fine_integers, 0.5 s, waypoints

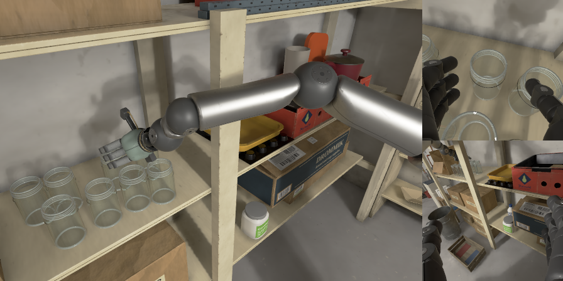R 484 -58 1202, -2 99 -17, 99 -1 -13, 126, tips 0 -75 145, 23 74 147, 0 74 147, -23 74 147. L 221 1022 1150, 50 69 -52, 82 -58 2, 85, tips 0 52 145, 23 -51 147, 0 -51 147, -23 -51 147. Camera -403 717 1568, 85 8 -52, 8 -100 -1
48435,-5782,120191,-13891,-12339,-10227,12610,0,-7529,14510,2303,7362,14675,0,7362,14675,-2303,7362,14675,22084,102237,115040,-21324,-11232,-12189,8490,0,5173,14469,2303,-5085,14691,0,-5088,14653,-2303,-5088,14653

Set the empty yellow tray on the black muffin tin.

48386,-5829,120169,-13880,-12342,-10245,12610,0,-7528,14510,2303,7360,14675,0,7360,14675,-2303,7360,14675,18075,89478,116072,-20303,-10694,-13265,8547,0,5197,14460,2303,-5138,14688,0,-5150,14649,-2303,-5151,14649
